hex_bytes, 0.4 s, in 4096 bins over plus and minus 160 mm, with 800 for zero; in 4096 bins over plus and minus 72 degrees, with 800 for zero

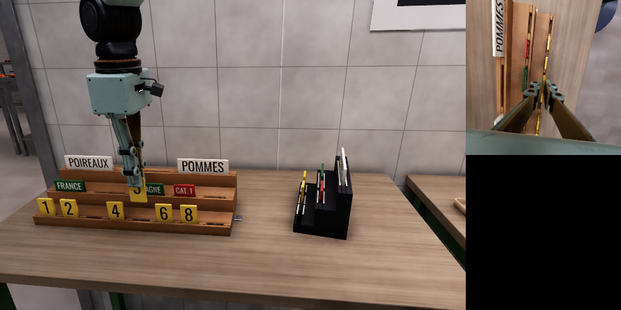R -234 310 634, -1 100 0, -13 0 -99, 5. Base. Camera 455, -1 38 93, 100 2 0

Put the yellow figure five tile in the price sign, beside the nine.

B6973C7088017FF9DFFFF800800800
